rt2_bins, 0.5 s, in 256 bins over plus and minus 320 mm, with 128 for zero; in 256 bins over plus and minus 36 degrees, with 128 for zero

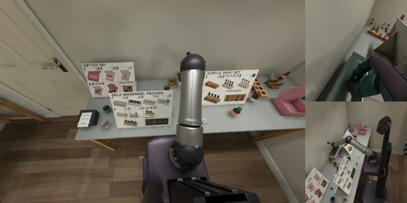R 719 -272 936, 33 -2 -94, -1 -100 2, 2, tips 15 38 124, 24 55 125, 6 55 125, -10 43 56, -22 42 51. Base. Camera 14 148 1589, 54 -4 -84, -6 -100 0

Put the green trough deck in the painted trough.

0 128 128 128 128 128 128 255 128 128 128 128 128 128 128 128 128 128 128 128 128 128 128 128 128 128
